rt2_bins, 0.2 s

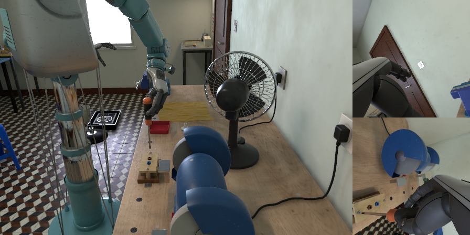R 118 -548 213, -46 11 -88, -21 -98 -2, 22, tips 15 28 125, 21 64 125, 4 66 125. L 365 305 223, 71 -22 -67, -70 -10 -71, 96, tips 15 12 123, 21 -106 124, 4 -106 125. Base. Camera -335 -1312 577, 54 74 -41, 80 -60 -2

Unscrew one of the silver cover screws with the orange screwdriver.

0 128 128 124 128 129 126 236 128 128 128 128 128 128 128 128 128 128 128 128 128 128 128 0 128 128 128 128 128 128 128 128 128 128 128 128
